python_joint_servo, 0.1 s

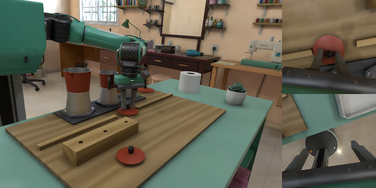R joints 108 52 -80 133 -65 100 -97, 380 -197 267, 1 0 -100, 0 -100 0, 110. L joints 64 63 -68 113 -101 93 -145, 518 334 46, -1 0 -100, -22 -98 1, 31. Torso joints 595. Base. Camera 1099 -144 337, -69 65 -31, 67 74 6
right.servo_j([1.891, 0.916, -1.395, 2.314, -1.140, 1.745, -1.688])
right.gripper.move(0.110)
left.servo_j([1.123, 1.093, -1.190, 1.976, -1.759, 1.628, -2.524])
left.gripper.move(0.031)
torso.move(0.595)
base.move(0.000, 0.000, 0.000)

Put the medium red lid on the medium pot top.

left.servo_j([1.121, 1.096, -1.189, 1.981, -1.763, 1.621, -2.522])
left.gripper.move(0.009)
